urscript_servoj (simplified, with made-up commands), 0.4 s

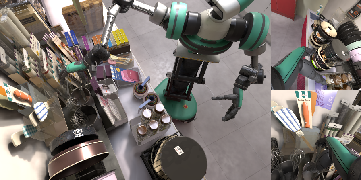R joints 2 112 -5 93 55 -63 107, 483 -651 1268, 45 -20 -87, 11 -95 28, 85, tips 15 -4 124, 21 97 126, 4 97 125, -13 97 121, -27 94 107. L joints 21 30 -19 141 24 -90 115, 444 85 1195, 43 -77 -47, -71 -61 35, 96, tips 15 12 123, 21 -106 124, 4 -106 125, -13 -107 122, -28 -104 102. Torso joints 388. Camera 799 -275 2006, -42 -8 -90, -20 98 0
right: servoj([0.0347, 1.9605, -0.0954, 1.6273, 0.9666, -1.0933, 1.8704])
right: rq_move(29)
right: set_thumb([0.015, -0.004, 0.124])
right: set_index([0.021, 0.097, 0.126])
right: set_middle([0.004, 0.097, 0.125])
right: set_ring([-0.013, 0.097, 0.121])
right: set_little([-0.027, 0.094, 0.107])
left: servoj([0.3678, 0.5207, -0.3361, 2.4565, 0.4270, -1.5766, 2.0078])
left: rq_move(0)
left: set_thumb([0.015, 0.012, 0.123])
left: set_index([0.021, -0.106, 0.124])
left: set_middle([0.004, -0.106, 0.125])
left: set_ring([-0.013, -0.107, 0.122])
left: set_little([-0.028, -0.104, 0.102])
set_torso([0.388])

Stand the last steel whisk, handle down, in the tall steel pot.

right: servoj([0.3972, 2.0466, -0.5040, 1.7363, 0.9686, -0.8206, 1.6171])
right: set_little([-0.028, 0.097, 0.105])
left: servoj([0.3694, 0.5204, -0.3369, 2.4575, 0.4261, -1.5789, 2.0087])
